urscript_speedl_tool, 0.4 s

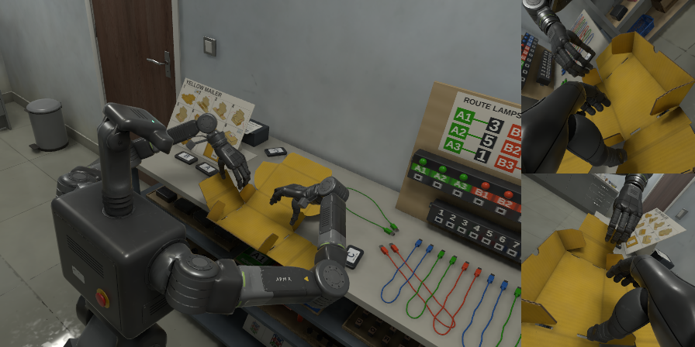R 130 839 1074, -27 95 14, -64 -29 72, 82, tips 15 -2 125, 21 95 126, 4 96 125, -13 96 122, -28 97 106. L -46 824 1215, 12 99 10, -76 3 65, 71, tips 14 -4 125, 21 -90 125, 4 -90 125, -13 -90 122, -27 -89 109. Base. Camera 1805, 4 54 84, 100 -7 0

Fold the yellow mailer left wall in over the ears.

speedl(in_tool([-0.025, -0.064, -0.001, -0.45, 0.48, 0.28]), a=5) # right
rq_move(36) # right
set_thumb([0.000, 0.000, 0.000]) # right
set_index([0.000, 0.000, 0.000]) # right
set_middle([0.000, 0.000, 0.000]) # right
set_ring([0.000, 0.000, 0.000]) # right
set_little([0.000, 0.000, 0.000]) # right
speedl(in_tool([0.023, -0.161, 0.148, -0.01, -0.01, 0.00]), a=5) # left
rq_move(48) # left
set_thumb([0.002, 0.007, 0.000]) # left
set_index([0.000, -0.008, 0.000]) # left
set_middle([0.000, -0.006, 0.000]) # left
set_ring([0.000, -0.006, 0.000]) # left
set_little([-0.001, -0.005, -0.002]) # left
set_base([0.000, 0.000, 0.000])
